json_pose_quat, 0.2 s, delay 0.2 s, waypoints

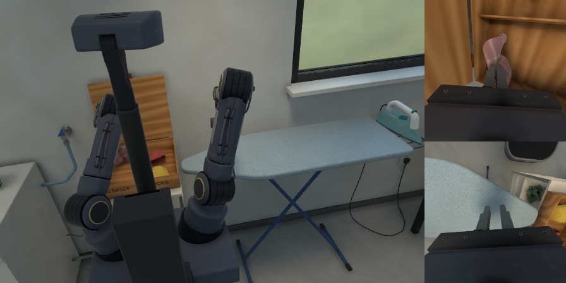R 400 -318 1042, 0 0 -100, -18 98 0, 20. L 637 180 962, 42 0 -91, -91 2 -42, 2. Base. Camera -693 -93 1745, 84 -13 -53, -19 -98 -7
{"right": {"position": [0.400, -0.318, 1.042], "rotation": [0.000, -0.090, 0.996, 0.000], "gripper": 0.020}, "left": {"position": [0.637, 0.180, 0.962], "rotation": [0.155, -0.685, 0.696, -0.150], "gripper": 0.002}, "base": [0.000, 0.000, 0.000]}

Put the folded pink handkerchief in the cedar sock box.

{"right": {"position": [0.400, -0.317, 1.042]}, "left": {"position": [0.606, 0.180, 0.943], "rotation": [0.164, -0.683, 0.693, -0.162], "gripper": 0.004}}
